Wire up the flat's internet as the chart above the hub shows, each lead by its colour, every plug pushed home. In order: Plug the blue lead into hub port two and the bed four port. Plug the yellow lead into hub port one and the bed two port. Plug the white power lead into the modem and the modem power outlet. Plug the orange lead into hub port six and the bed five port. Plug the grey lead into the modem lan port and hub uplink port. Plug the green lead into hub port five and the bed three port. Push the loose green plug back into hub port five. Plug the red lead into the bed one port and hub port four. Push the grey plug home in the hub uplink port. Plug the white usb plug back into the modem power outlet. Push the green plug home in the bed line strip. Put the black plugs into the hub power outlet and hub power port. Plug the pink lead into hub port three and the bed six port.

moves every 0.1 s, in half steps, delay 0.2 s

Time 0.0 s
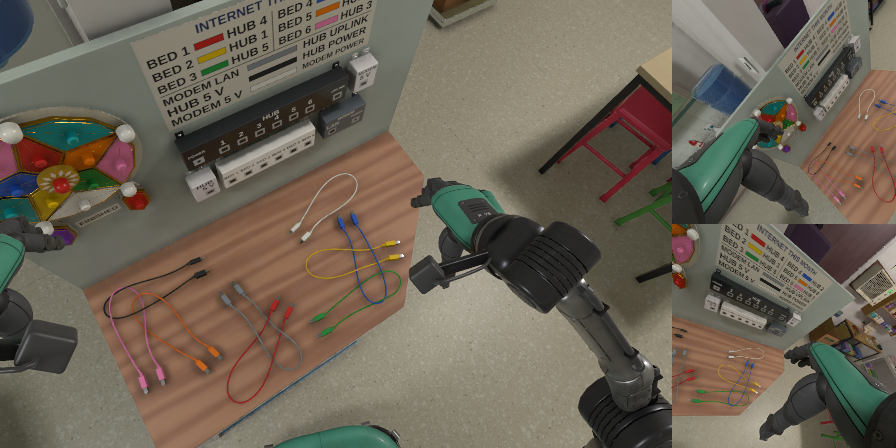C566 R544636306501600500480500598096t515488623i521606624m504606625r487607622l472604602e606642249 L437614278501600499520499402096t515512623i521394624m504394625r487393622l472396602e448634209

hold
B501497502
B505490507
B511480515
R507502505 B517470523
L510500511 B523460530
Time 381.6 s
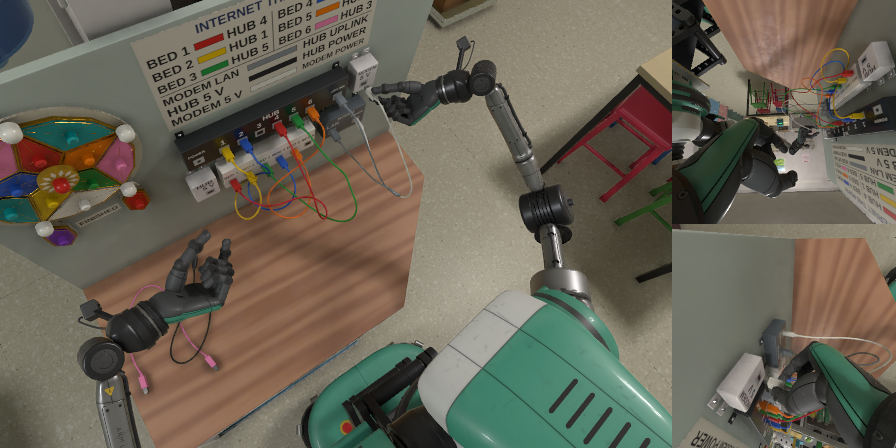C566 R539690410400501505502600503001t518535624i516557626m506545562r490543555l478542551e636708355 L465668313538468586442419496017t515475625i516431625m506457574r490460566l479461560e462692198

hold
R497500505502502498500
R493500509503502495500
R495500507504502497500
hold
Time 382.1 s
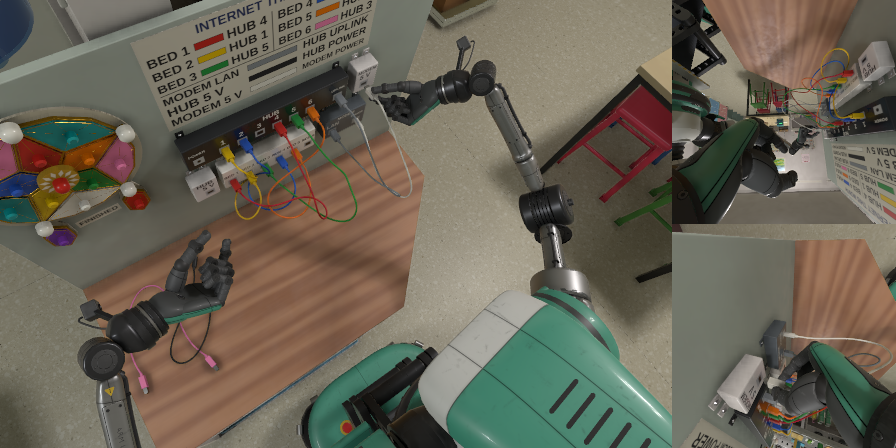C566 R538690411400503506503600504001t518535624i516557626m506545562r490543555l478542551e634708355 L465668313538468586442419496017t515475625i516431625m506457574r490460566l479461560e462692198

hold
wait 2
R498500500
R498500502502498498500
R496500503502496498500
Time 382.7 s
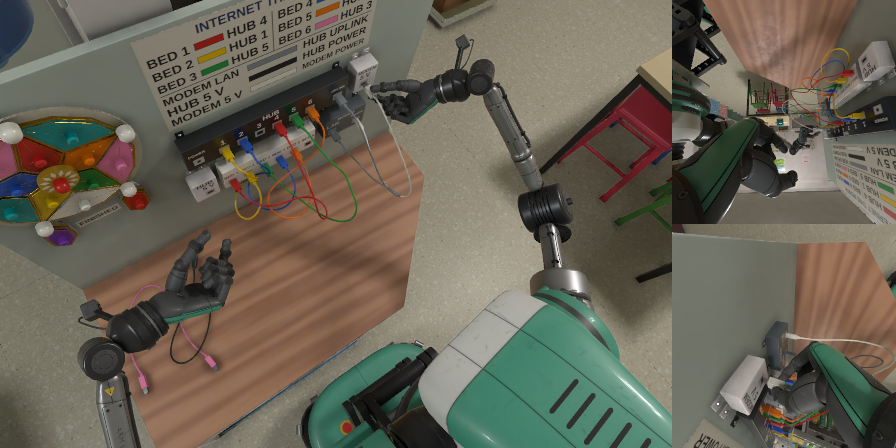C566 R538690411400503507503600505001t518535624i516557626m506545562r490543555l478542551e634708355 L465668313538468586442419496017t515475625i516431625m506457574r490460566l479461560e462692198

R495500505
R495498505
R499496504
Rt500512496i503483493
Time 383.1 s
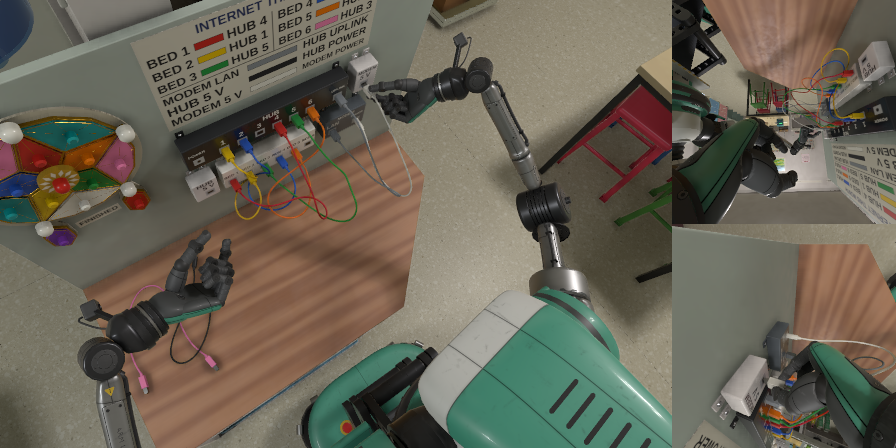C566 R537691412400504505504600505001t518535624i516557626m506545562r490543555l478542551e633707355 L465668313538468586442419496017t515475625i516431625m506457574r490460566l479461560e462692198

R498500502t501515495i504480492
R498502502t501518493i504478490
R498504502t501521492i504475488
R499500504t501524491i502472486
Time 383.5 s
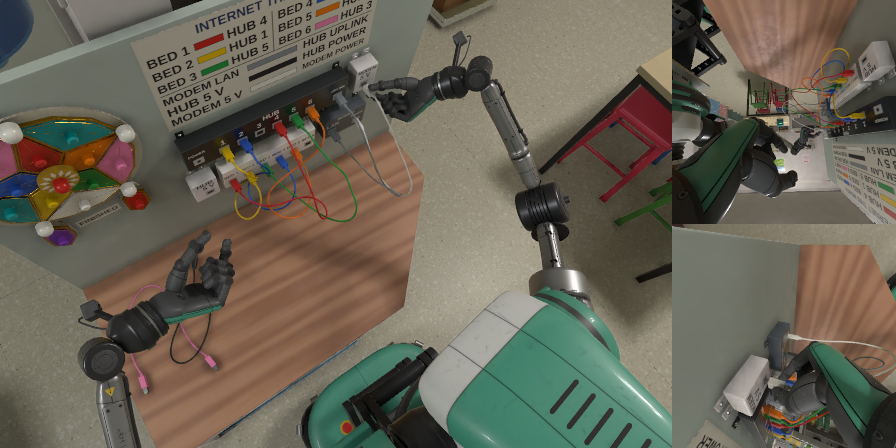C566 R537691412400504505504600505001t518536624i519557626m506545562r490543555l478542551e632707355 L465668313538468586442419496017t515475625i516431625m506457574r490460566l479461560e462692198

R497498505t502527488i504470484
R495498505i505471485
hold
Ri506471485
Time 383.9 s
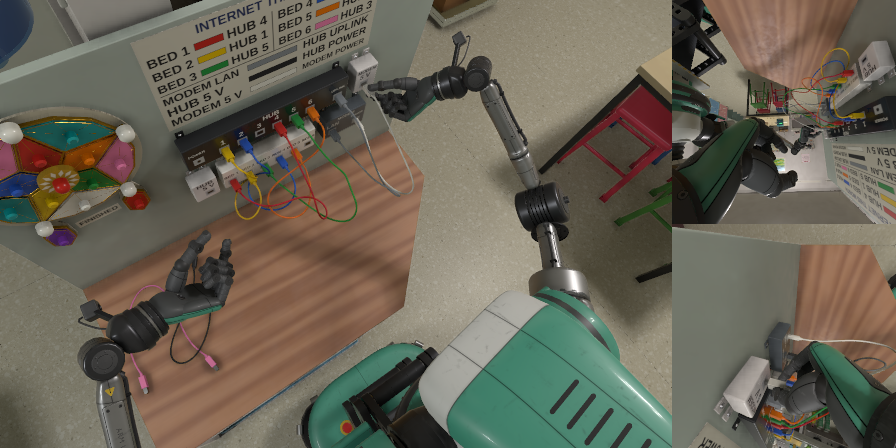C566 R537691413400504505504600506000t517536624i516557625m506545562r490543555l478542551e632707355 L465668313538468586442419495017t515475625i516431625m506457574r490460566l479461560e462692198

hold
hold
hold
R496500503
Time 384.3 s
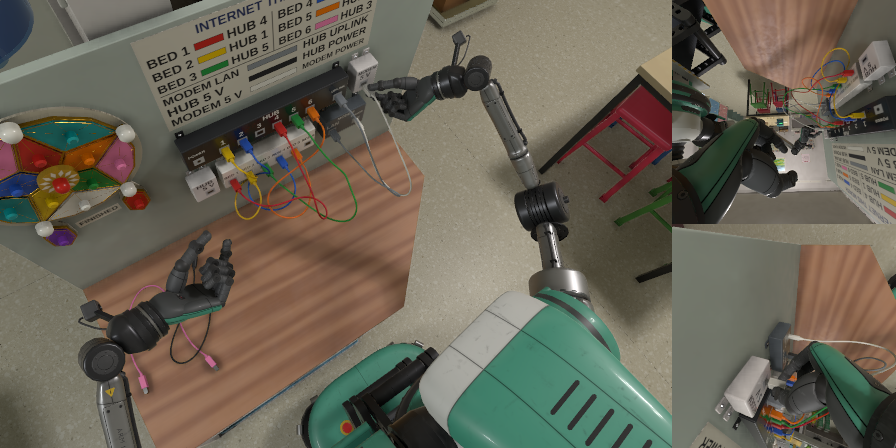C566 R537691413400504505504600506000t517536624i516557625m506545562r490543555l478542551e632707355 L465668313538468586442419495017t515475625i516431625m506457574r490460566l479461560e462692198

hold
R495498505t505537480i509462475
R491498509t506539478i510460473
R490498514i510459472
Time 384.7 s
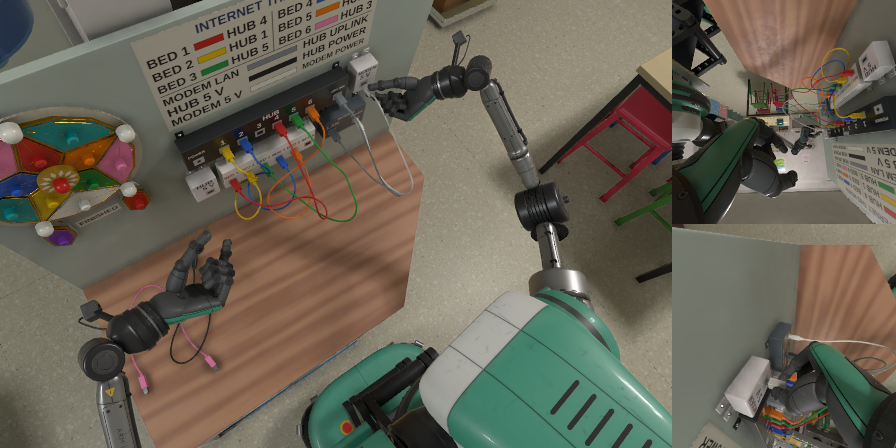C566 R537691413400504505504600506000t517536624i516557625m506545562r490543555l478542551e632707356 L465668313538468586442419495017t515475625i516431625m506457574r490460566l479461560e462692198

R488498516
R488498516
R491498518
R489500518
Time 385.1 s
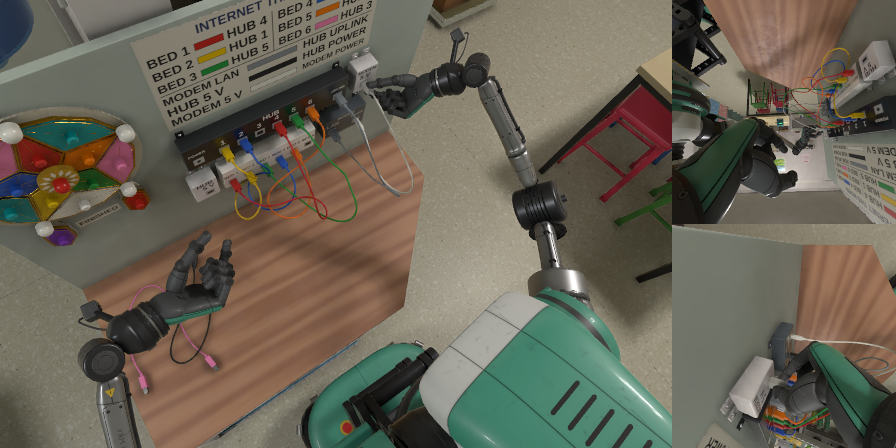C566 R536690414400504504504600505000t518538623i516558625m506545562r490543555l478542551e629706356 L465668312538467586442419495017t515475625i516431625m506457574r490460566l479461560e462692198

Rt504537478
hold
hold
R490502516
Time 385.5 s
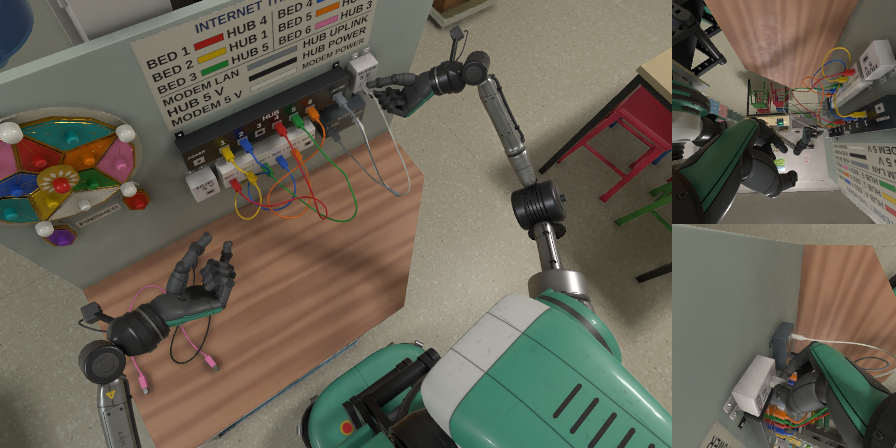C566 R535690415400504504504600505000t516540622i515560626m507545562r490543555l478542551e628705356 L466667312538467586442419495017t515475625i516431625m506457574r490460566l479461560e462692198

hold
hold
R495504507
R498504502t504528486i507464482
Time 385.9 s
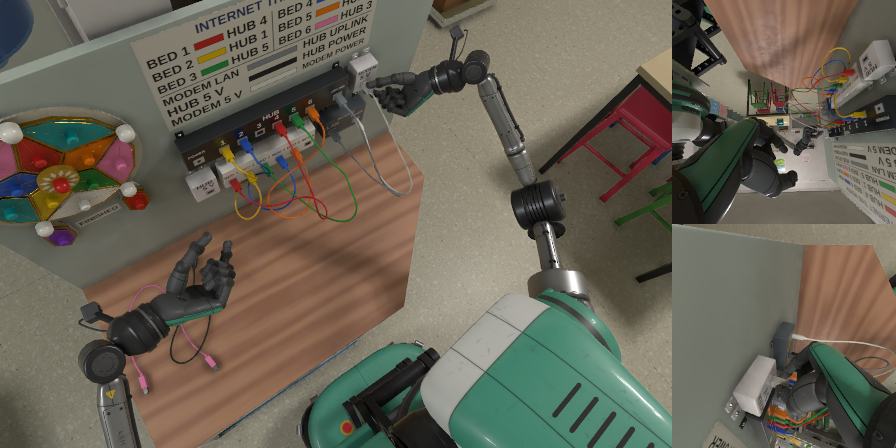C566 R535689415400504504505600505000t515540622i515561626m507545562r490543555l478542551e628705356 L466667312538467586442419495017t515475625i516431625m506457574r490460566l479461560e462692198

R498504502t501510496i502487496
Rt499500500i500501500
Rt499500500i500502500
Rt500499500i500502500
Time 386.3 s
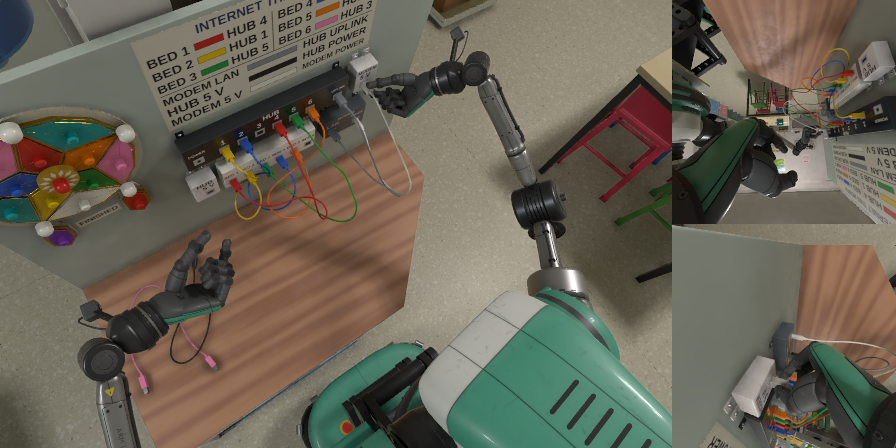C566 R536690415400504505504600505000t515538623i515561626m507545562r490543555l478542551e630706356 L465668313538468586442419495017t515475625i516431625m506457574r490460566l479461560e462692198

Rt500499499i499502499
Rt500495500i499504500m500500502r500499502l500499501
Rt501493501i500503500
R502498498t501493501i500501500m500499507r500499505l500499504
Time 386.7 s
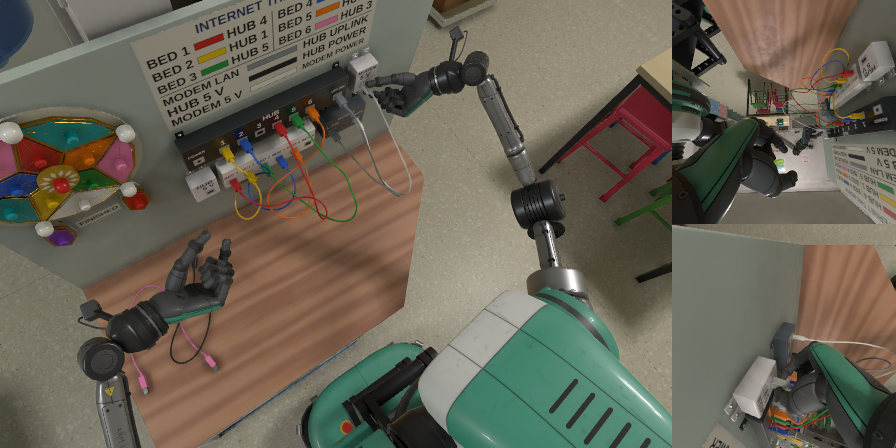C566 R535690415400504505504600505004t514535623i515564625m507545563r490543556l478541551e629706356 L465668313538468586442419496017t515475625i516431625m506457574r490460566l479461560e462692198

R514498496m500499504r500499503l501499503e518498497
R529498494t500499501m500499507r500498507l501499506
R545498491t500500501m500500505
R557498487m500500505l500499504
